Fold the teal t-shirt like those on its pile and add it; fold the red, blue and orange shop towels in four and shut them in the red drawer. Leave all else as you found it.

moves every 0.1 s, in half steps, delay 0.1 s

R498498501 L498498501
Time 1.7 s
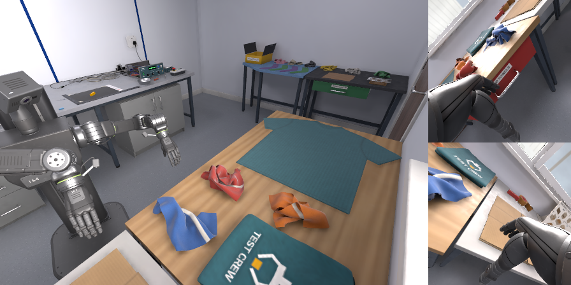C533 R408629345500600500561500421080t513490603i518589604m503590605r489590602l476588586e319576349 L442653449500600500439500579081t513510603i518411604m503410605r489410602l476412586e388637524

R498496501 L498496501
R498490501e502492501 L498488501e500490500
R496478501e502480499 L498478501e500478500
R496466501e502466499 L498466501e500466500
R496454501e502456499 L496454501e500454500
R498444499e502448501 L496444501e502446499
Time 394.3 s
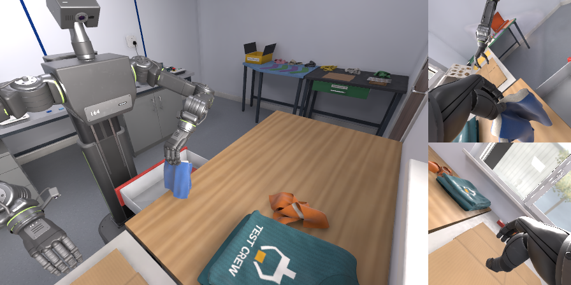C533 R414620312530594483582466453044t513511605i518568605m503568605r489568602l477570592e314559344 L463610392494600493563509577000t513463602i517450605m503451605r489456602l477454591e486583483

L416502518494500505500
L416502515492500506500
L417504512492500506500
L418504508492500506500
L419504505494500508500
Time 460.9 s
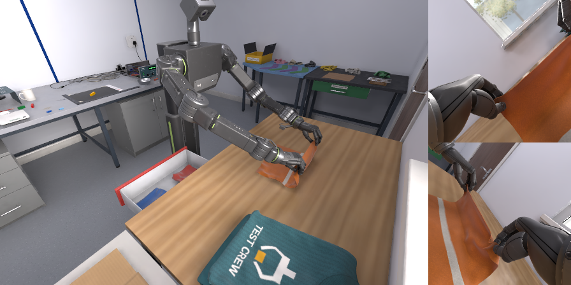C533 R581636406541591502591459503000t513537602i517549605m503549605r489544602l477546592e480573426 L620636453537582456447557562000t513462602i518452605m503454604r489458602l477456592e563607556

hold
R498498501
Rm500497499
hold
R494498505500498503500 L491500508
R486502514499498511500t502511496 L480504516
R478504520500496518500 L469506525
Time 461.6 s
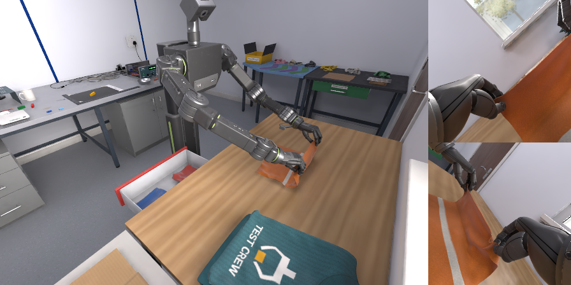C533 R581636406540592502592460504000t513537602i517549605m503549605r489544602l477546592e480572426 L619636453537582456447557562000t513462602i518452605m503454604r489458602l477456592e563608557

R475506523498498523500 L464508532499500498500
R472508523499498524500i500490497m500496499 L462510533
R471508524499498524500t502511495 L461510532
R471508524499496524500r500499500l500499500 L462510529499500498500
R471508524499496524500i499490496m501496498 L463510530
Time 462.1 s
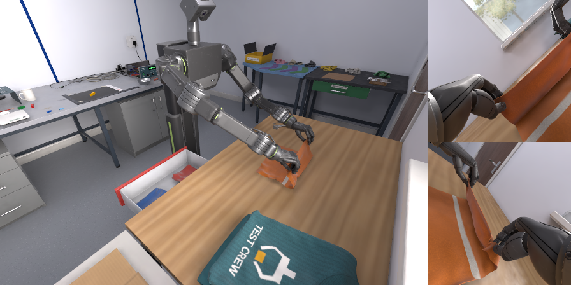C533 R576638410526596502596474505000t513538602i518549605m503549605r489544602l477546592e481563425 L612638458538581456447558562000t513462602i518452605m503454604r489458602l477456592e559613564

R472508523497496525500t502512495 L463510530
R472508523497496528500 L463510530499500498500e481516531
R473506524498496530500 L463510530e481514531
R472506526497498531500e535464523 L464510529e480514529
R472506526497498531500e528474518 L464510529497500500500e479514528
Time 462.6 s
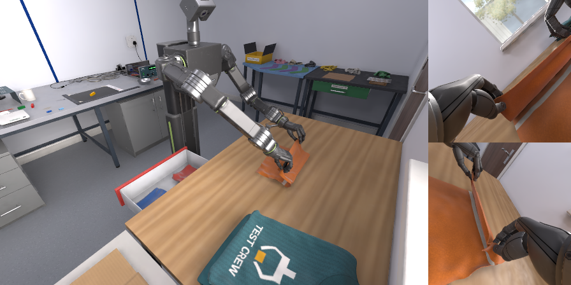C533 R570641415508600501599492509000t513538603i518549605m504549605r489543602l477545592e487553427 L604640464539581455448559562000t513462602i518452606m503454604r489458602l477456592e555617571

R471508524497498531500e521482516 L463510527
R473508524496496529500e520490515 L463508527
R471510524496498529500e517496512 L465510526499500498500
R470510527497498531500e516498513 L466512528
R467512527497498531500e519500513 L464514529
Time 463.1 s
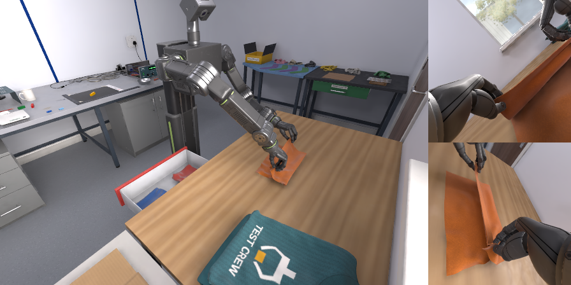C533 R563643421484599498598516511000t513538603i518549605m504549605r489543602l477545592e492548431 L596643471539580454448560561000t513462602i518452606m503454604r489458602l477456592e548620579

R466514528497496531500e519504513 L462514529499500498500
R463516527495496532500e517504515 L460516527
R466518525495496532500e518512516 L463518525499500498500
R474516521495496532500e521522516 L469516522
R484516515497496525500e514530511 L477516519499500498500
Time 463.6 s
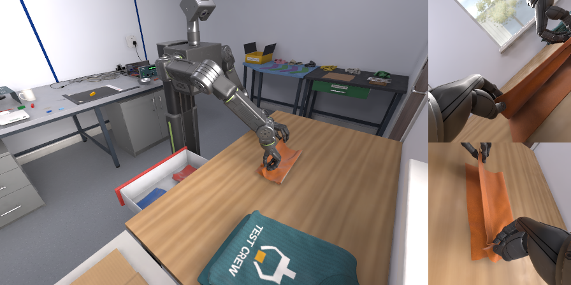C533 R556646426464593495592536512000t513538603i519549605m504549605r489543602l477545592e495548433 L589646476540579454449561561000t513462602i519452606m503454604r489458602l477456592e543623584

R489516509e509530505 L483514514
R497516505e505526503 L487516513
R500514503498500501500e503526503 L490512510e495506504
R505512503e503528503 L493512511e488502504
R510512502e507530505 L496510511
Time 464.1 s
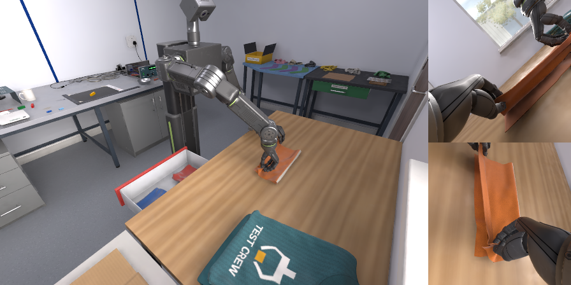C533 R554650428454588494587547513000t513538603i519549605m504549605r489543602l477545592e496554434 L586650479540579453449562560000t513462602i519452606m503454604r489458602l477456592e538624587

R514514501e510534510 L499510511
R518512500e512538511 L502510512
R517510499 L502508509
L502506506
hold
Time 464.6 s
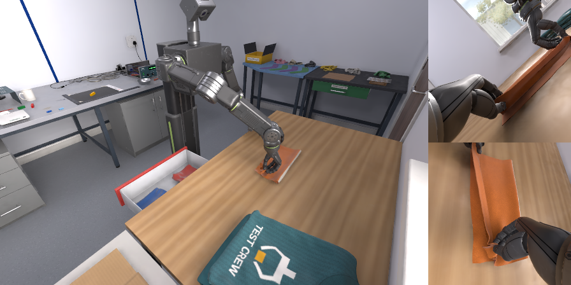C533 R558652428453588494587547513000t513538603i519549605m504549605r489543602l477545592e498560436 L586652481540579453449562560000t513462602i519452606m503454604r489458602l477456592e536624588

hold
hold
hold
Re492518494
Re479532486
R497498503500500500500e470544483
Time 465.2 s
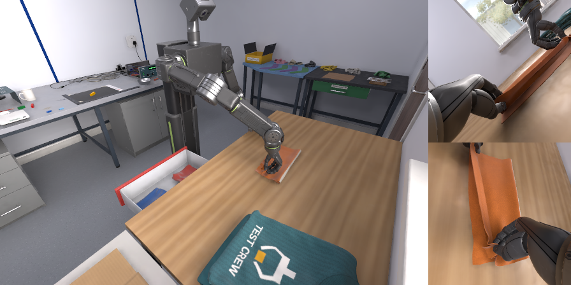C533 R558653428454588493587547513000t513538603i519549605m504549605r489543602l477545592e498561436 L586652481540579453449562560000t513462602i519452606m503454604r489458602l477456592e536624588

Re473550486
R497498500e471554490
Re475556495 L498498501
Re479556499
Re478560505
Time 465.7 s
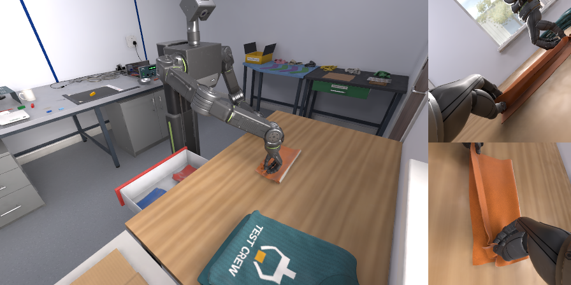C533 R558653428453588493587547513000t513538603i519549605m504549605r489543602l477545592e491570433 L586652481540579453449562560000t513462602i519452606m503454604r489458602l477456592e536624588

R497500500500502497500e479556506
R494502502501506489500e465554498 L497500503497500500500
R493502504501510479500e443578500 L495502504
R491500502503512472500e428598510 L495502504497500497500
R489500496500516469500e427604521 L495502504497500497500
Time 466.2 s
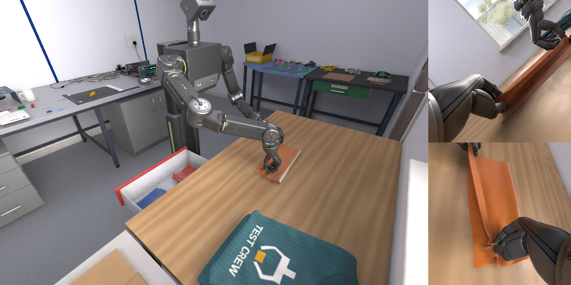C533 R558653428460591496591540510000t513538603i519549605m504549605r489543602l477545592e484583432 L586652481540578453449562560000t513462602i519452606m503454604r489458602l477456592e536624588

R489502493500518469500e433594529 L495502504497500497500
R490504498500518469500e439586536 L495502504497500497500
R493504501501518466500e444584548 L497500505
R493504501499520464500e447582559 L495498504
R491506502497522464500e452578568 L495498504
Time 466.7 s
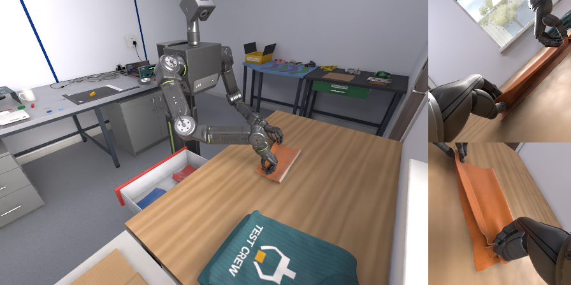C533 R557654428485599501599515497000t513538603i519549605m504549605r489543602l477545592e467606441 L585653482542577451451564559000t513462602i519452606m503454604r489458602l477456592e533626588

R491506502496522467500e458568565 L495498504
R493504504497516477500t501506498i499493498m500496499r500501500l500501500e472544548 Lt501494498i499507497m500501500r500498500l499498500
Rt501496500i499499499m500500499r500506500l500506500e485522525 Lt500504501i499501499m500497501r500494500l499495500
R497502505t500489502i499503500m499503500r500508500l500507500 Lt500511502i499496500m500494501r500490500l500492500
R497502505t501490502i499503500m499502500l500506500 Lt499510502i499498500m500495501r500493500
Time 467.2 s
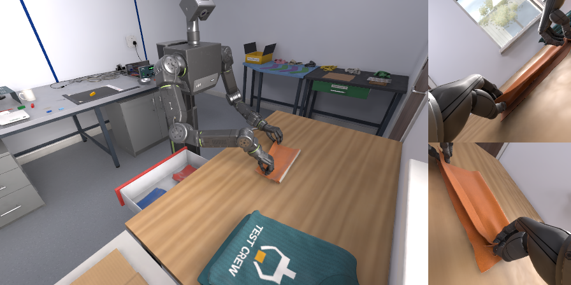C533 R556655427500600500599500486003t512534603i518549605m504550605r489548602l477550592e461615449 L585653482542577451451564559002t513466603i518451605m503452605r489452602l477452592e532625588

R495500504t501488502i500506501m500505501r500506500l500506500 L498498501501500502500t499510501i500495500m500495500r500494500l500493500
R494500505t501490501i500504500m500503500 L497498503504500505500t500505500i500497500m500497500
R494500505t500488500i500506500m500506500r500505500l500505500 L495498504505500506500t500503500i500497500r500497500l500496500
R494500505t500491500i500503500m500504500r500502500l500502500 L495500504507500505500t500502500i500498500m500498500r500498500
R493500504t500490500i500504500m500504500r500504500l500504500 L495498507507500505500
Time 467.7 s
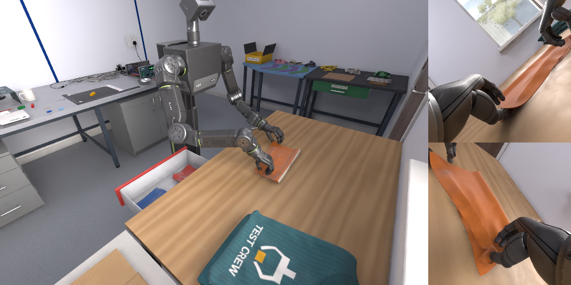C533 R555655428500600500599500486022t513521604i518556605m503556605r489556602l477557592e460615450 L584653482540579453449561560016t513474604i518446605m503446605r489446602l477444592e535625589

R493500504t500490500i500504500m500504500r500504500l500504500 L491498508507500505500t500503501i500498500m500498500r500498500l500498500
R491500505t500491500i500504500m500504500r500504500l500504500 L490498510507500505500t500504501
R491498505t500492500i500505500m500504500r500504500l500504500 L489500512507500505500t500505500i500498500m500498500r500498500l500498500
R493498504l500503500 L488500510505500506500t500505500
R493500504t500496500i500504500m500504500r500504500l500504500 L486498511505500506500t500506500i500498500m500498500r500498500l500498500
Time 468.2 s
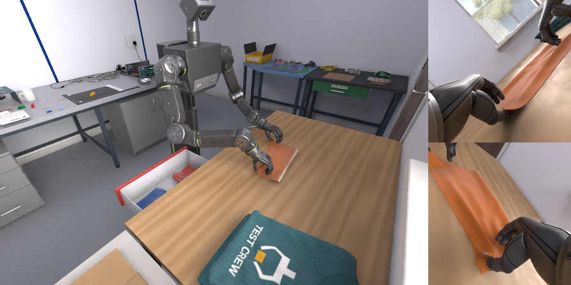C533 R553655428500600500599500486038t513511604i518562605m503561605r489561602l477563592e458616450 L582653484537583457447556563020t513476604i518444605m503444605r489443602l477442592e537623591

R494500502i500502500 L487498513507500505500t500506501
R494498502t500498500i500503500m500504500r500504500l500504500 L486498514507500505500t500507501i500498500m500498500r500498500l500498500
Rt500498501 L486500514508500506500t500506501i500499500
Rt500500501 L486498514507500505500t500506501
Rt500503500 L483492517t499506501
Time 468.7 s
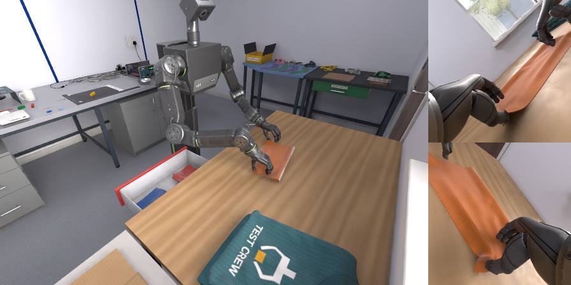C533 R552655428500600500599500487045t513508604i518565605m503566605r489566602l477568592e458616450 L580652487534586461444552565025t513479604i518441605m503441605r489441602l477439592e539622593

R498498501t500508500i500497500m500499500r500495500l500495500 L482484520503500503500t499508501i500498500m500498500r500498500l500498500
R498494501t501515499i500493500m500497500r500494500l500494500e504504505 L485476523504502505500
R498486501t501519497i500490499m500495500e504504505 L489468522508502506500i500497500m500497500r500497500l500497500
R498474501t501514497m500494499r500495500l500495500e507502505 L495460522509504508500t500499499
R498462501t500505499m500494500r500494500l500494500e507500502 L500454526512504508500t500499499i500497500m500497500r500497500l500497500
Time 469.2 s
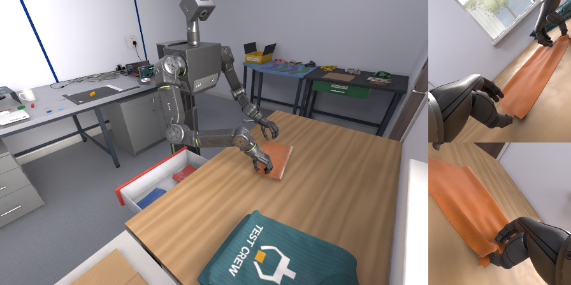C533 R552653428500600500599500487022t513525603i518557605m503562605r489560602l476562592e458616450 L577648491530588464443547568036t512487605i518439605m503439605r489438602l477437592e541620598

R498448501t499486502i500509501m500505501r500506500l500507500e510498502 L505446532512504508500
R498436501i500510501l501509500e514498501 L508440535512502508500t500502500i500497500m500497500r500497500l500497500
R498424501r500508500e518496500 L515434537510502510500
R498424501m500502500e523496499 L518434535510502510500i500498500
R498446501e518496500 L513452526
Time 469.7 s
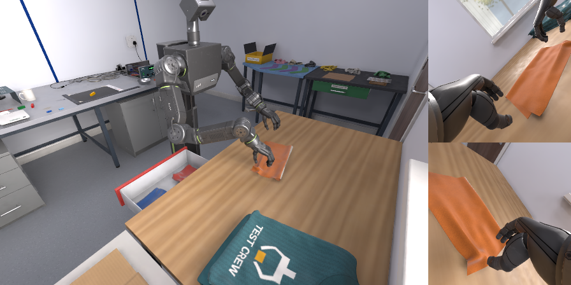C533 R552639428500600500599500486039t513514604i518565605m503566605r489566602l477568592e461616450 L579635499523593472442537572040t512487604i518435605m503435605r489434602l477433592e553611604

R498472501 L506474513505502503500
hold
hold
hold
hold
hold
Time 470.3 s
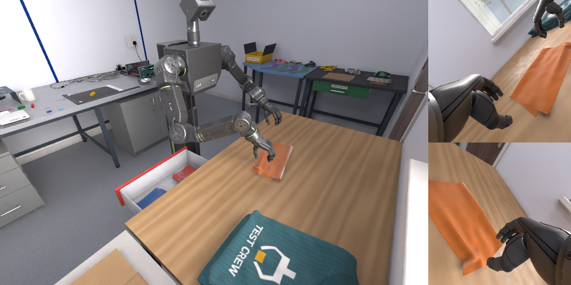C533 R552636428500600500599500487039t512513604i518565605m503566605r489566602l477568592e462616451 L580632500521594474442534574040t512487604i518434605m503435605r489434602l477433592e555608605

hold
L499500498
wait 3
R505500509500488500500t500499500 L505494516
R512502518500474500500i500501500 L513490535499500498500
R519504526500466500500e513484481 L519488549
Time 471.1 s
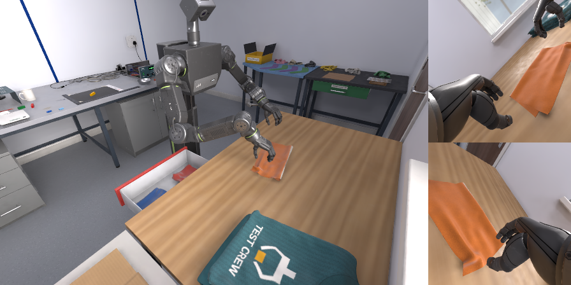C533 R553636429500600500599500490040t512513604i518565605m503566605r489566602l477568592e462615450 L580632501521594474442534574040t512487604i518434605m503435605r489434602l477433592e556606607

R521504529502462499500m500501500r500501500l500501500e511478473 L522488552497498500500
R521504529502462499500e514476473 L523488554
R520504528502462499500t500499500i500501500e515474475 L523488554
R520504528500462500500e517472473 L522488552
R520504528500464500500r500501500e520470474 L522486552
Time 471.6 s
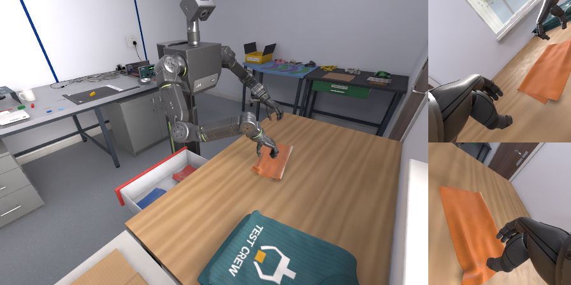C533 R557637435500600500599500515041t512512604i518566605m503567605r489567602l477569592e465612446 L585630511522594473441535573040t512487604i518434605m503435605r489434602l477433592e557598616

R520504528500464500500e525472480 L522486552499498498500
R520504528502464499500t500499500m500501500l500501500e527472483 L523486554
R520504528502462499500e530470483 L523488554
R520504528502462499500i500501500e532468482 L522488552e509422536
R520504528500462500500e534466485 L522488552500498497500e511416532
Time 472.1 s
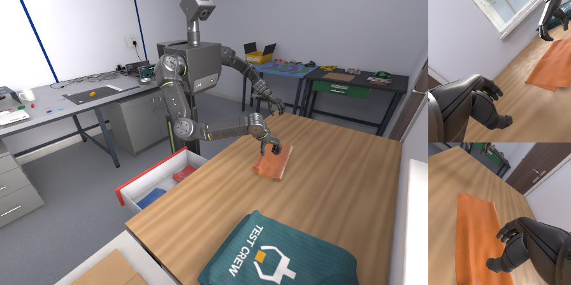C533 R562639441500600500590500544043t512511604i518567605m503567605r489568602l477569592e471604441 L591627524523593472441536572040t512487604i518434605m503435605r489434602l477433592e558581628

R519504526500464500500r500501500l500501500e537466488 L522486552e511410527
R519504526500464500500e536466491 L520486550e512408521
R517504525502466499500t500499500i500501500m500501500e539468494 L518488547e502426519
R519504523502466499500e542468497 L515488544500500500500e481462524
R519502526502464499500e545466502 L518488547
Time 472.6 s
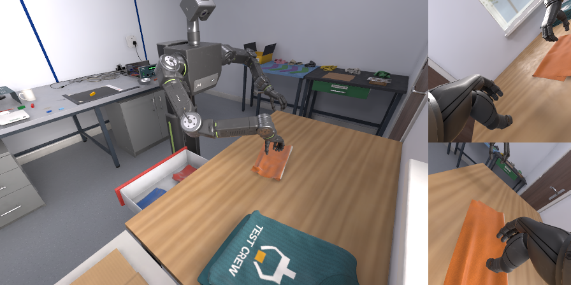C533 R566640446499600500577500564044t512511604i518568605m503568605r489568602l477570592e477599439 L596625533524593472440537571040t512487604i518434605m503435605r489434602l477433592e559566632

R519502526499464498500e549466506 L520486553499498498500
R519502526499464498500e550466511 L521486555e443516534
R514502520499472498500e540474511 L517488543e458512524
R507500512
R501500504500494500500 L502496509
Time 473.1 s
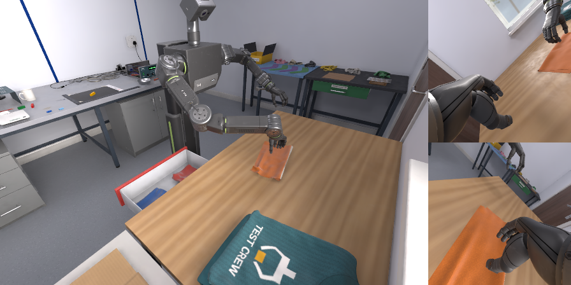C533 R571641452500600500558500582045t512510604i518568605m503568605r489569602l477570592e487592440 L600623544524593471440537571040t512487604i518434605m503435605r489434602l477433592e549567639

hold
hold
hold
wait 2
R496498498
hold
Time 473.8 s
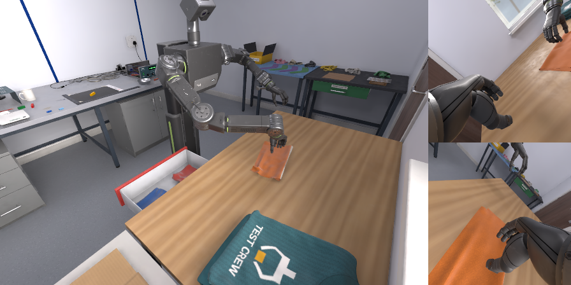C533 R571641452500600500555500583045t512510604i518568605m503568605r489569602l477570592e488591440 L601622545524593472440537571040t512487604i518434605m503435605r489434602l477433592e548568640

L494498499
hold
R497500500
hold
hold
R498514501
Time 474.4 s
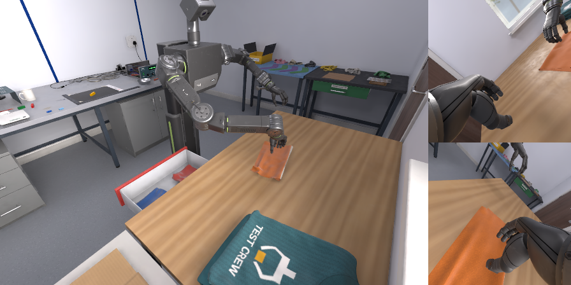C533 R571641452500600500555500583045t512510604i518568605m503568605r489569602l477570592e488591440 L600622545524593472440537571040t512487604i518434605m503435605r489434602l477433592e548568640

R498528501
R500538503
R500538503
R498536501e510500510
R498534501e511498507
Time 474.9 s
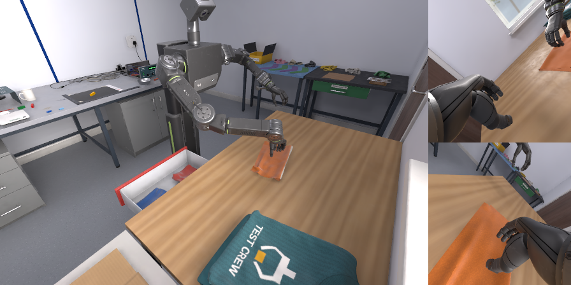C533 R572648452500600500555500583045t512510604i518568605m503568605r489569602l477570592e489593442 L600622545524593472440537571040t512487604i518434605m503435605r489434602l477433592e548568640

R498532501
R498530501
R497524500
R497518500
R497510500
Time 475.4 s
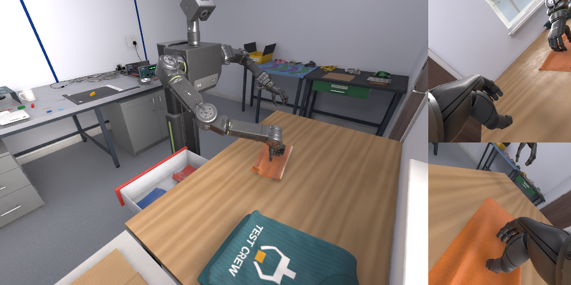C533 R572655452500600500555500583045t512510604i518568605m503568605r489569602l477570592e491593444 L600622545524593472440537571040t512487604i518434605m503435605r489434602l477433592e548568640

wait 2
L500498500
Rt500501500r500498500l500498500
Rt501509500i500496500m500498500r500494500l500494500
Rt501517498i500491500m500496500
Rt502522496i500488499m500494499
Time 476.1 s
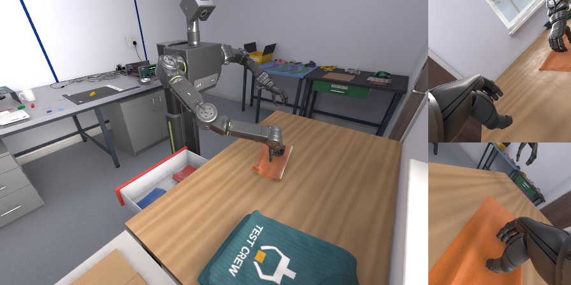C533 R572655452500600500555500583044t513512604i518568605m503568605r489566602l477568592e491593445 L600622545524593472440538571040t512487604i518434605m503435605r489434602l477433592e548568640

Rt501519495i500489498m500493499r500496500l500496500
Rt500507499m500494500r500494500l500494500
Rt500500501i500496500m500496500r500494500l500494500
Rt499494502i500500501m500499501r500498500l500498500
Rt499489502i500504501m500502501r500503500l500503500
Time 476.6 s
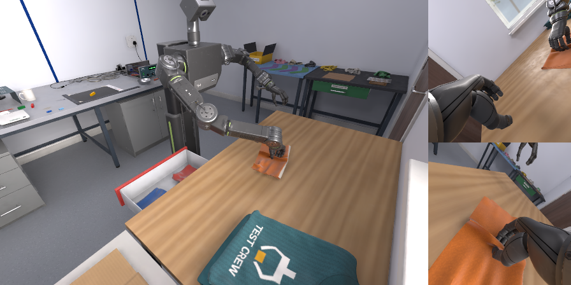C533 R572655453500600500555500583013t514531602i518556604m503559604r489557602l477559592e491593445 L600622545524593472440537571040t512487604i518434605m503435605r489434602l477433592e548568640

Rt499486502i500506501m500504501r500506500l500506500
Ri500507501
Rt500492501i500506501m500504501
Rt500494501i500506501
Rt500495501m500503501
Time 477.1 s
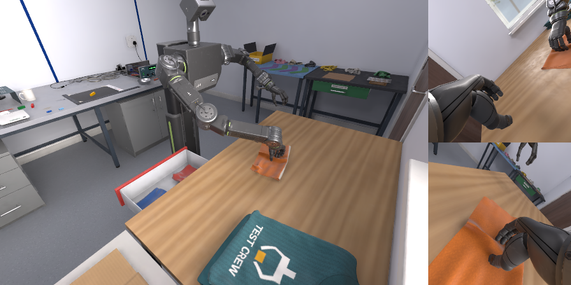C533 R572655452500600500555500583031t513517604i518561605m503562605r489563602l477565592e491593445 L600622545524593472440537571040t512487604i518434605m503435605r489434602l477433592e548568640

Rt500500501i500501501m500499501r500498500l500498500
Rt501509499i500496500m500498500r500494500l500494500
Rt501517496i500492498m500496499
Rt502522494i500488497m500494498r500495500l500495500
Rt501511497i500493498m500496499r500496500l500497500
